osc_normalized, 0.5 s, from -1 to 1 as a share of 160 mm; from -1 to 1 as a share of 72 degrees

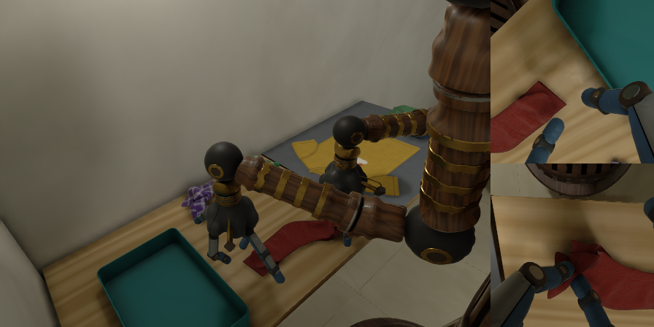R 370 -9 80, 0 0 -100, 66 75 0, 0, tips 0 -10 180, 116 0 177, -1 10 179, -116 0 177. L 436 337 126, 1 0 -100, -14 99 0, 38, tips 0 29 179, 146 0 158, 0 -28 179, -146 0 158. Base. Camera -43 625 778, 67 -48 -57, -63 -78 -8

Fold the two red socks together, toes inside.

[0.035, 0.059, 0.047, 0.000, 0.001, 0.035, 1.00, 0.000, 0.000, 0.000, 0.000, 0.000, 0.000, 0.000, 0.000, 0.000, 0.000, 0.000, 0.000, 0.000, -0.002, 0.001, 0.000, 0.000, 0.000, 0.61, 0.000, 0.000, 0.000, 0.000, 0.000, 0.000, 0.000, 0.000, 0.000, 0.000, 0.000, 0.000, 0.000, 0.000, 0.000]
